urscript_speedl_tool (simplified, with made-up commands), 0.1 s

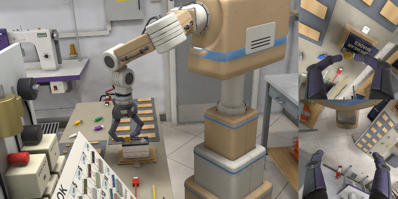R 154 96 1488, 0 100 0, -79 0 -61, 126, tips 0 -74 146, 0 74 147. L -108 538 949, 0 100 0, 84 0 54, 27, tips 0 22 130, 0 -21 131. Base. Camera 623, -2 38 93, 100 6 0

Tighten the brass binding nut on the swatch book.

right: speedl(in_tool([0.000, 0.000, 0.000, 0.00, 0.00, 0.00]), a=5)
right: rq_move(0)
right: set_thumb([0.000, 0.000, 0.000])
right: set_index([0.000, 0.000, 0.000])
left: speedl(in_tool([0.000, 0.000, 0.000, 0.00, 0.00, 0.00]), a=5)
left: rq_move(201)
left: set_thumb([0.000, 0.000, 0.000])
left: set_index([0.000, 0.000, 0.000])
set_base([0.000, 0.000, 0.00])
